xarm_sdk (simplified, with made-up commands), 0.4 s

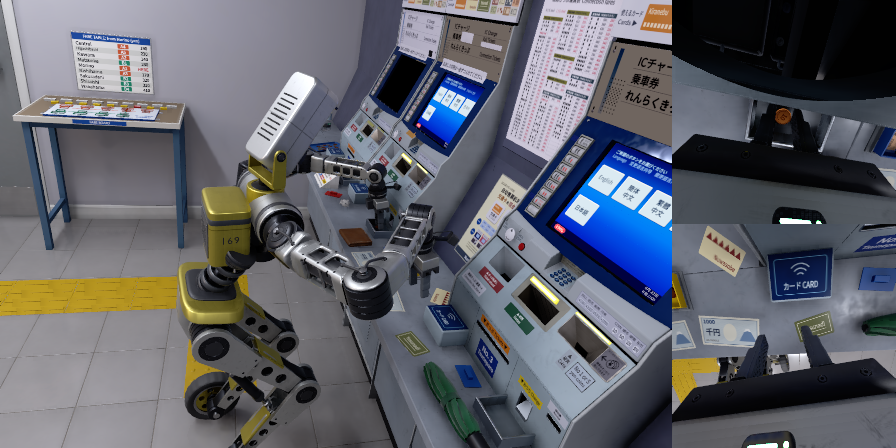R 374 -320 132, 20 0 -98, 0 -100 0, 47. L 543 218 27, 21 -3 -98, -15 -99 0, 23. Base. Camera -252 -1137 778, 37 82 -44, 93 -36 11
right.set_servo_cartesian([374.1, -320.3, 132.4, -179.9, -11.8, 0.0])
right.set_gripper_position(366)
left.set_servo_cartesian([542.8, 218.0, 26.5, 179.8, -12.1, -8.7])
left.set_gripper_position(174)
base.move(0.0, 0.0, 0.0)

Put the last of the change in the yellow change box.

right.set_servo_cartesian([373.9, -320.4, 132.6, -179.9, -11.8, 0.0])
left.set_servo_cartesian([526.4, 191.4, 74.6, 179.9, -12.0, -17.2])
left.set_gripper_position(164)
